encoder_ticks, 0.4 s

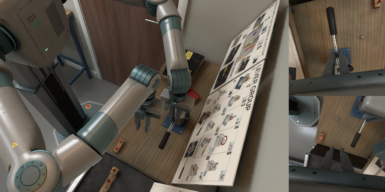R joints 82 39 -83 111 -98 100 162, 567 -207 233, 0 -12 -99, 100 -2 0, 24. L joints 89 1 -112 69 94 -63 -34, 682 -83 129, 9 -9 -99, -97 20 -10, 13. Torso joints 847. Base. Camera 661 -497 903, -16 54 -83, 96 29 0
2978,2488,1100,3306,932,3190,3894,24,3062,2064,777,2837,3117,1335,1665,13,847,0,0,2048

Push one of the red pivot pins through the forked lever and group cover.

2906,2466,989,3430,795,3190,3926,24,3062,2066,778,2838,3118,1336,1664,0,847,0,0,2048
